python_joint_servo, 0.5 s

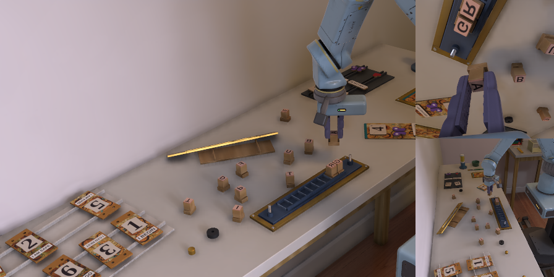R joints -28 34 -30 121 20 38 15, 488 34 86, 0 -1 -100, 75 66 0, 16. Torso joints 500. Camera -297 951 788, 70 -51 -50, -63 -77 -11
arm.servo_j([-0.492, 0.587, -0.532, 2.105, 0.355, 0.669, 0.265])
arm.gripper.move(0.016)
torso.move(0.500)

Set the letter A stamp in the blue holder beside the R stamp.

arm.servo_j([-0.831, 0.626, -0.749, 2.179, 0.574, 0.708, 0.889])
arm.gripper.move(0.000)
